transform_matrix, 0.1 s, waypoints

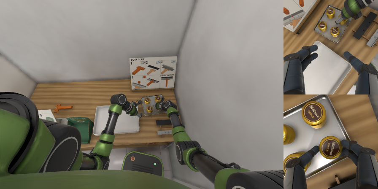R 586 -58 36, 37 -7 -93, -2 -100 6, 56, tips 0 -38 145, 12 35 147, -12 35 147. L 450 120 202, 45 -20 -87, -66 -73 -17, 67, tips 0 42 145, 12 -41 147, -12 -41 147. Base. Head 12 58. Camera 101 15 1002, 52 11 -85, 21 -98 0
right matrix: 0.928 -0.022 0.372 0.586 0.003 -0.998 -0.068 -0.058 0.373 0.064 -0.926 0.036; gripper: 0.056; thumb: 0.000 -0.038 0.145; index: 0.012 0.035 0.147; middle: -0.012 0.035 0.147
left matrix: 0.598 -0.664 0.448 0.450 -0.654 -0.728 -0.205 0.120 0.462 -0.171 -0.870 0.202; gripper: 0.067; thumb: 0.000 0.042 0.145; index: 0.012 -0.041 0.147; middle: -0.012 -0.041 0.147
base: 0.000 0.000 0.000
head: 0.207 1.011

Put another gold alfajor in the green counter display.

right matrix: 0.926 -0.023 0.377 0.586 0.002 -0.998 -0.065 -0.058 0.378 0.062 -0.924 0.037; gripper: 0.039; thumb: 0.000 -0.029 0.144; index: 0.012 0.032 0.147; middle: -0.012 0.031 0.146
left matrix: 0.596 -0.667 0.448 0.450 -0.660 -0.724 -0.200 0.119 0.458 -0.176 -0.871 0.202; gripper: 0.068; thumb: 0.000 0.043 0.145; index: 0.012 -0.042 0.147; middle: -0.012 -0.043 0.147
base: 0.000 -0.001 -0.001
head: 0.197 1.012
